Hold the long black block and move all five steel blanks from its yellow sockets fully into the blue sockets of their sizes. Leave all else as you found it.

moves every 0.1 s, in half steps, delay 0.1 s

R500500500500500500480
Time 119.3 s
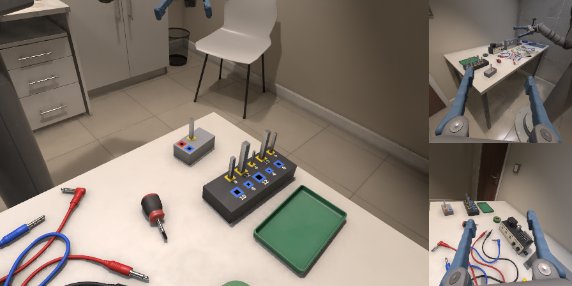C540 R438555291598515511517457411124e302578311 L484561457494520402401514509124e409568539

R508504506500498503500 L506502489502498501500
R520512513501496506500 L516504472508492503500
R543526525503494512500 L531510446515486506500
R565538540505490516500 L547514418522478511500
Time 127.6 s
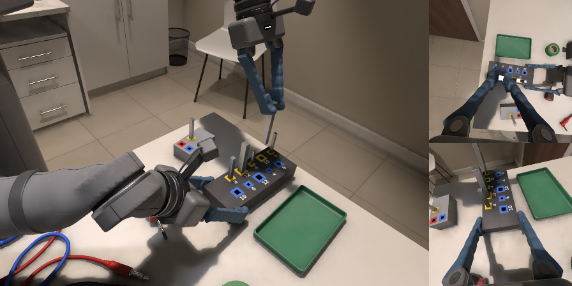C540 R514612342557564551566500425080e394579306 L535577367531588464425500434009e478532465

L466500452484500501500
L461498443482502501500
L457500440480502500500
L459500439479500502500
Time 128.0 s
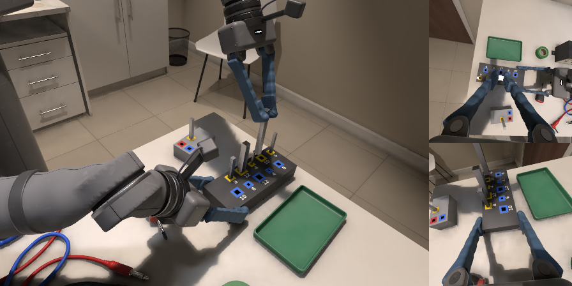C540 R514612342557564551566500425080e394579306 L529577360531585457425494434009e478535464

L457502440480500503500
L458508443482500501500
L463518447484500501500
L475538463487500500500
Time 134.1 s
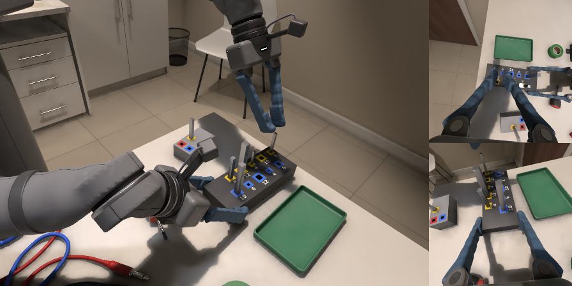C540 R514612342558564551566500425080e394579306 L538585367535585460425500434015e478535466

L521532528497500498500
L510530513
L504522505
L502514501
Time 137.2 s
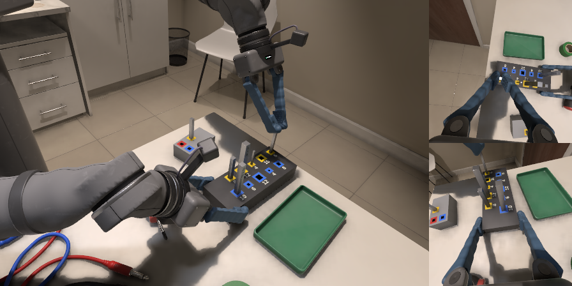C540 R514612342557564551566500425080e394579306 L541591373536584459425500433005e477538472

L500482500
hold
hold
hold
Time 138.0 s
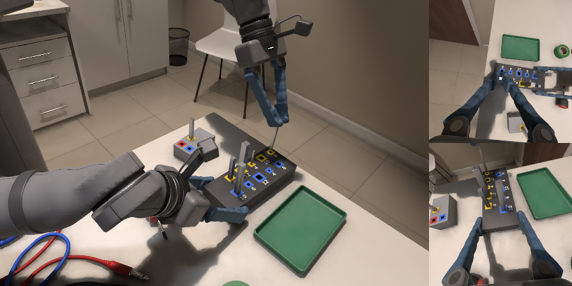C540 R514612342557564551566500425080e394579306 L541587371534585459425498433005e477536471

L475502433502500527500
L473502429502500527500
L473504427502500527500
L473504427502500527500
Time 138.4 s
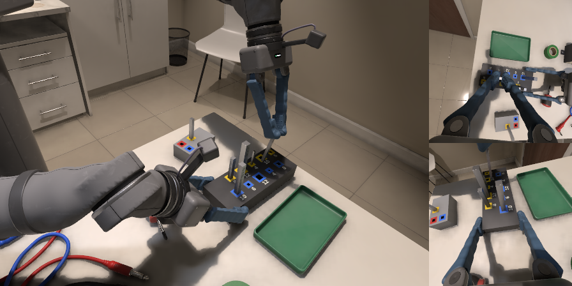C540 R514612342557564551566500425080e394579306 L537587360521589460426488433005e478533458

L472506431501500526500
L476508439500500523500
L483512457501500516500
L489518474
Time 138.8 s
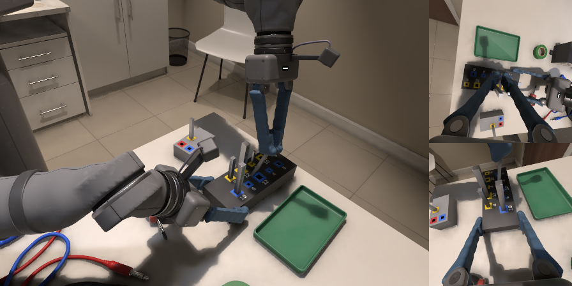C540 R514612342557564551566500425080e394579306 L532589349507592461429477434005e474529438

L494518488
L498516496
hold
L500506500
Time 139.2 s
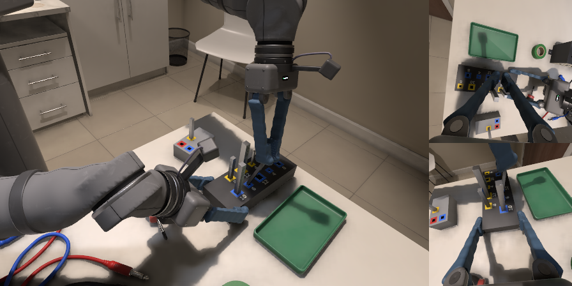C540 R514612342557564551566500425080e394579306 L532591347506592461429476433005e473530435

hold
hold
L500502500
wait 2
L503500500
L506500499
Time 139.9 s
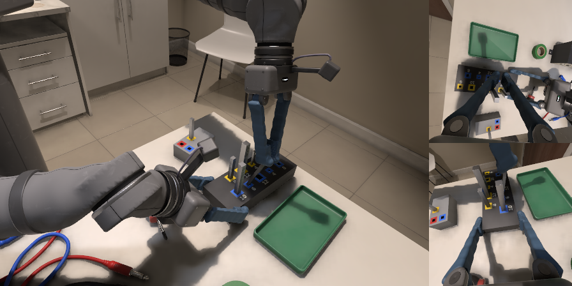C540 R514612342557564551566500425080e394579306 L532591347506592461429476433005e473530436

L507500498
L507500498500498500500
L506500499
L504500501500498497500
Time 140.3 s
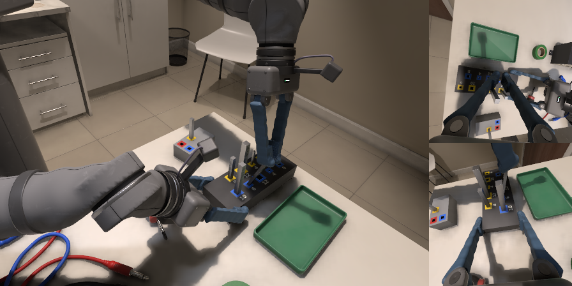C540 R514612342557564551566500425080e394579306 L533592347506592461429476433005e472529434

L499498502499498492500
L494498501499498484500
L492498501498500479500e512528554
L487498500499500474500
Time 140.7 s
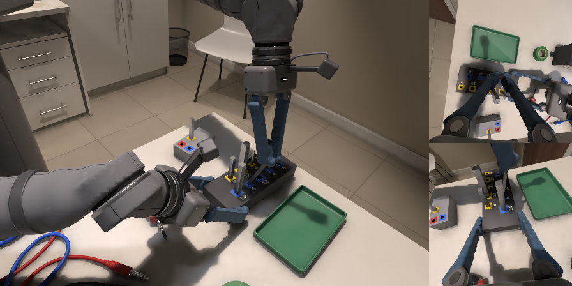C540 R514612342557564551566500425080e394579306 L532591347511591461429480432005e473530437

L486498499499500474500
L486498499498500473500
L484500501498500473500
L483500500497502475500
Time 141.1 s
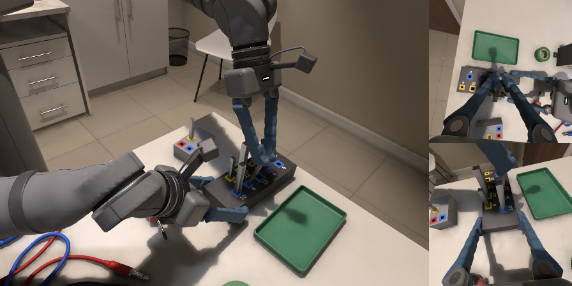C540 R514612342557564551566500425080e394579306 L530591347527588461427492432005e475535447

L479502502498502476500
L482502501499502482500
hold
hold
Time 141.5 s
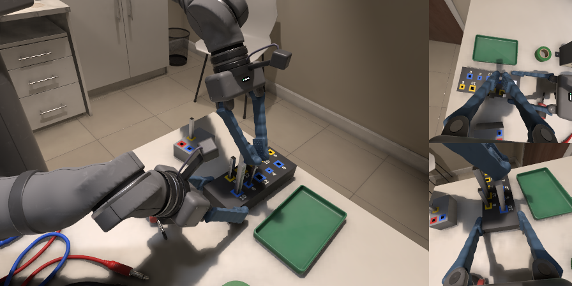C540 R514612342557564551566500425080e394579306 L527591347536584460426499433005e475538452

hold
hold
L497508500
L496516502
L496524502500502500500
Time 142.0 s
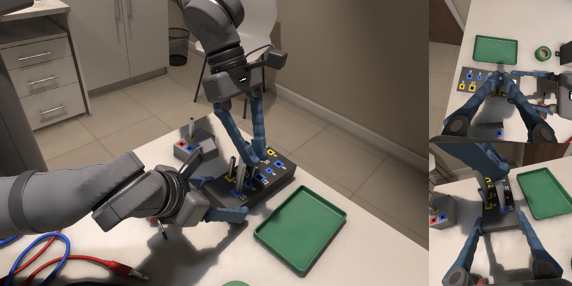C540 R514612342557564551566500425080e394579306 L527592347536584459426500433005e476538452

L496526502
L499524502
L500518500500500500510
L500510500500500500505
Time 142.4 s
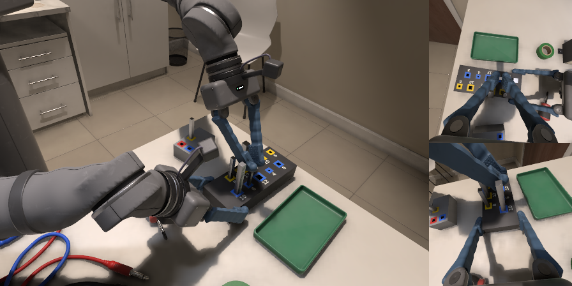C540 R514612342557564551566500425080e394579306 L526596348536584459425500434005e475540453

hold
L500502500
hold
hold
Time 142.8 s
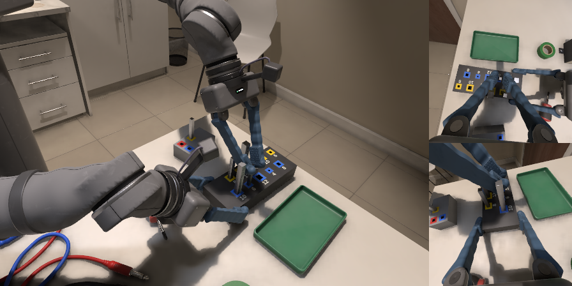C540 R514612342557564551566500425080e394579306 L526597347536584459425500434011e475541453

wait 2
L500490500
L500476500
L500458500
L500440500500500500508
L500416500
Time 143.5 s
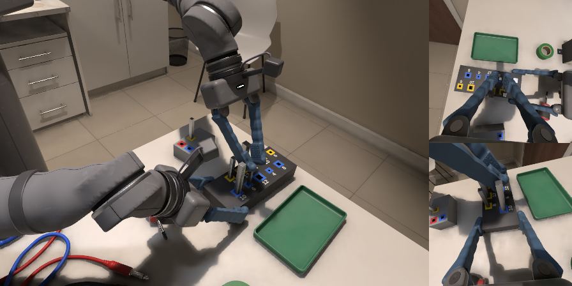C540 R514612342557564551566500425080e394579306 L526594347536584459425500434011e475539453

L500398500
L499384504502500501500
L496388512503500502500
L486422542510500507500
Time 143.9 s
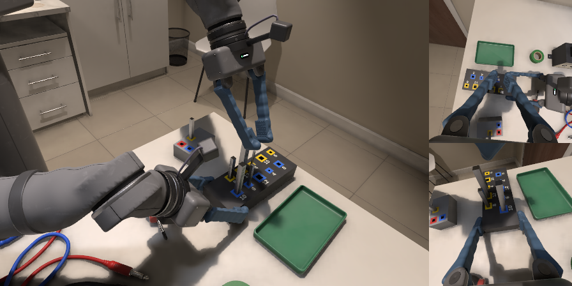C540 R514612342557564551566500425080e394579306 L526576348536584459425500434019e478528454

L478470566513500512500
L479532562512500511500
L487576540
L494590515
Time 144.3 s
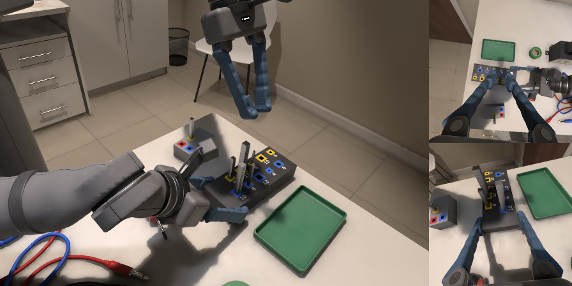C540 R514612342557564551566500425080e394579306 L523572356532588464425500434019e479525460

L498578506
L499554502
L500536500
L500524500
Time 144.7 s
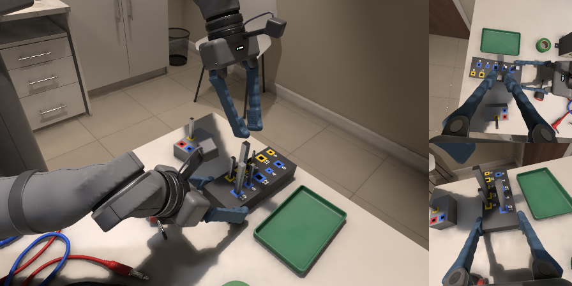C540 R514612342557564551566500425080e394579306 L523583357531588465425500434019e478530460

L500514500
L500508500
hold
hold
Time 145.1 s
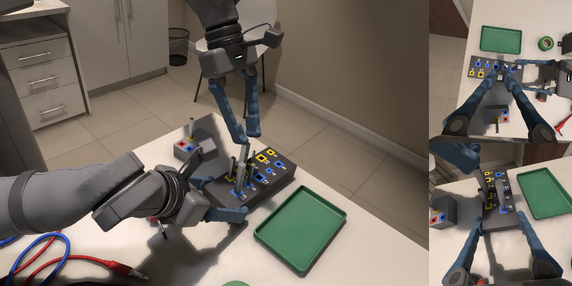C540 R514612342558564551566500425080e394579306 L523587357531588465425500434019e478532460

hold
L500506500
L500514500
L500526500
L500534500
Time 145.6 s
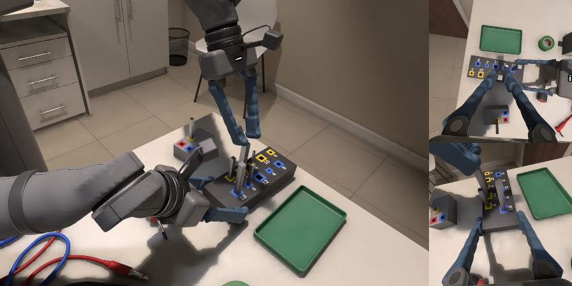C540 R514612342557564551566500425080e394579306 L523588357531588465425500434019e478533460

L500532500
L500526500
L500516500
L500512500
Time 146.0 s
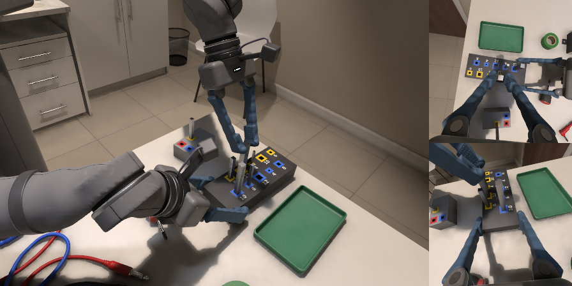C540 R514612342557564551566500425080e394579306 L523592357531588465425500434019e477535460

hold
hold
hold
L500500500500500500481
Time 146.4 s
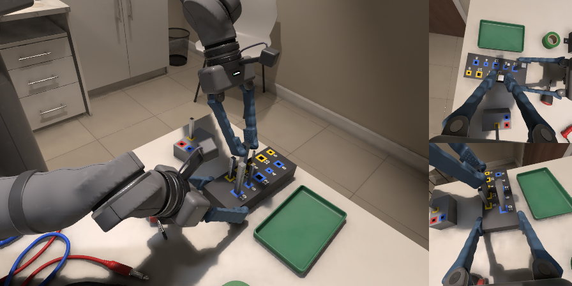C540 R514612342557564551566500425080e394579306 L523594357531588465425500434019e477536460

hold
hold
hold
hold
hold
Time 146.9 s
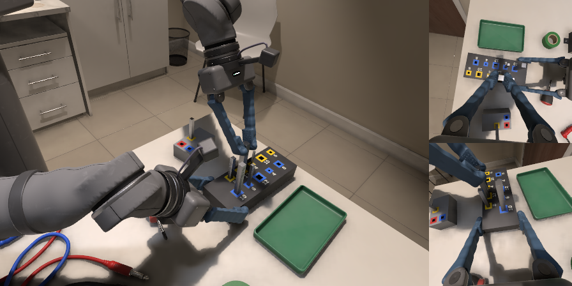C540 R514612342557564551566500425080e394579306 L523594357531588465425500434011e477536460

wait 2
L500496500
L500490500
L500482500
L500474500e503492500
L500464500
L500454500
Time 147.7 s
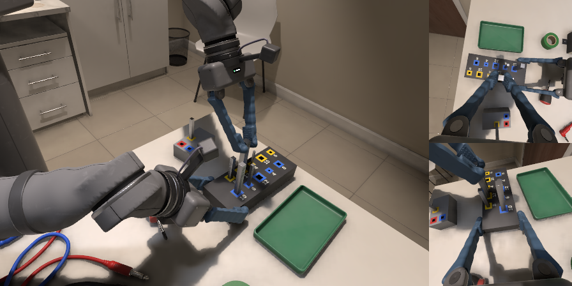C540 R514612342557564551566500425080e394579306 L523592357531588465425500434011e477535460

L500456500
L500466500
L500482500
hold
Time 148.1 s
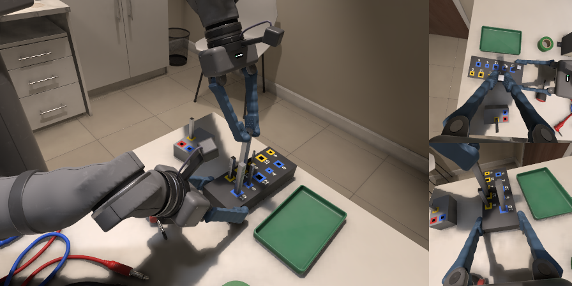C540 R514612342557564551566500425080e394579306 L523585357531588465425500434011e478532460

L500496500
hold
hold
L507498500497500500500
L516500499492500501500
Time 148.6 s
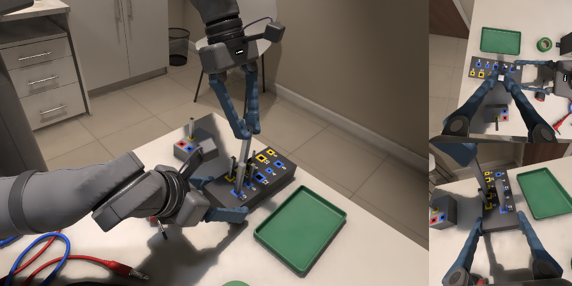C540 R514612342557564551566500425080e394579306 L523584357531588465425500434011e478531460

L528500496483500502500
L538502496476500502500
L541504496474500501500
L540506497474500501500
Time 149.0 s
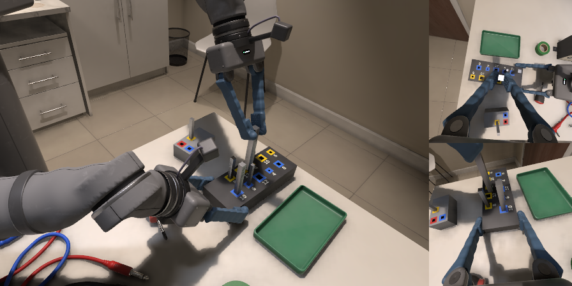C540 R514612342557564551566500425080e394579306 L527584357530586458425494434011e478534462

L528512499
L518516499488500499500
L507516498
L503514500
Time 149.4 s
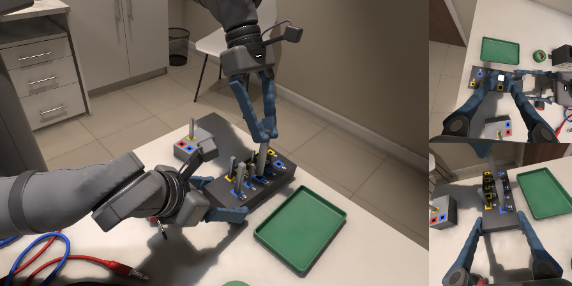C540 R514612342557564551566500425080e394579306 L532586356530581449425487435011e476540465

L500510500
hold
L500502500
hold
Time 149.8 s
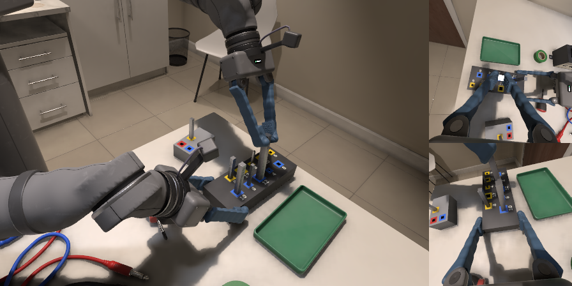C540 R514612342557564551566500425080e394579306 L532588356530580448425486435011e476541465

hold
L500500503
L501498506
L500498507
L500498507
L501500506
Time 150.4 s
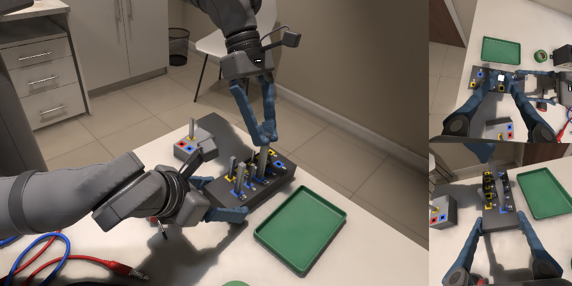C540 R514612342557564551566500425080e394579306 L532588357530580448425486435011e476541466

hold
L502500501504498501500
L500500500507498500500
L498500496511498498500
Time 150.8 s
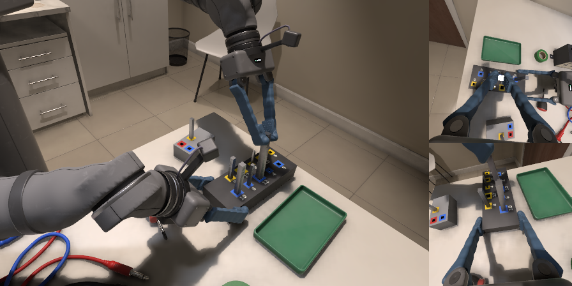C540 R514612342557564551566500425080e394579306 L532588358530581449426487435011e476540466

L499500494514500498500
L498500493516500499500
L499500492517500500500
L497500490516500499500
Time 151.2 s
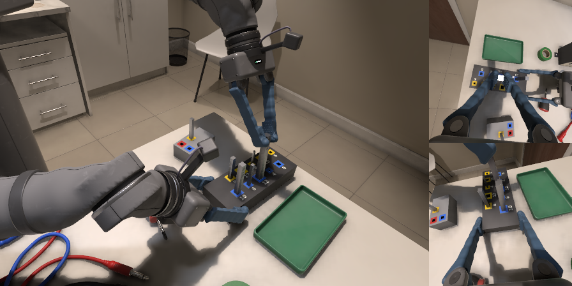C540 R514612342557564551566500425080e394579306 L532588356531584456426493434011e477537461

L498502489516500499500
L500502487514500498500
L500504487513500500500
L500502490
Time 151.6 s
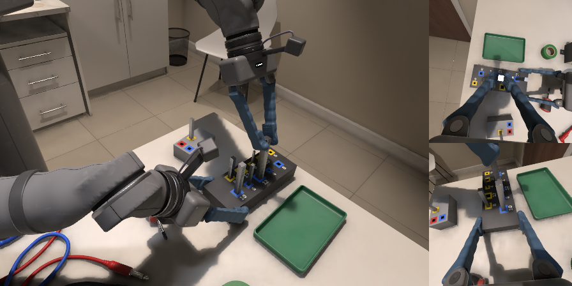C540 R514612342557564551566500425080e394579306 L532589355531587463426498433011e477534456

hold
hold
hold
L501506496
L501514496500502500500
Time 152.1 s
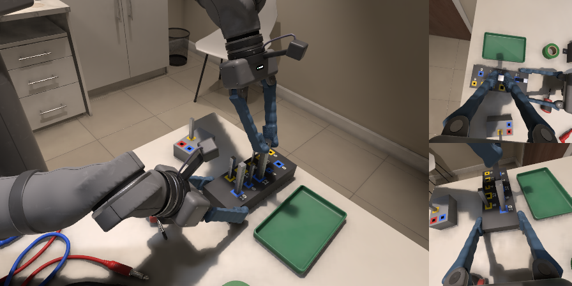C540 R514612342557564551566500425080e394579306 L532589354531588465426500433011e477533453

L501522496
L500526497
L500524500
L500518500500500500510
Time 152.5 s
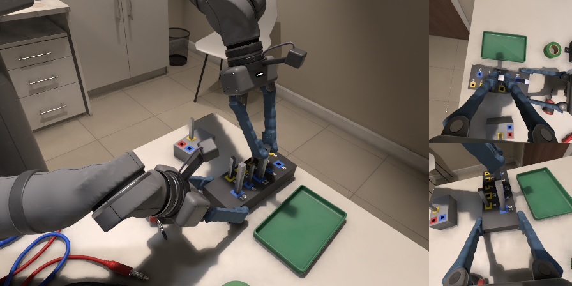C540 R514612342557564551566500425080e394579306 L532592353531588465425500434011e476534452

L500510500500500500506
hold
L500502500
hold
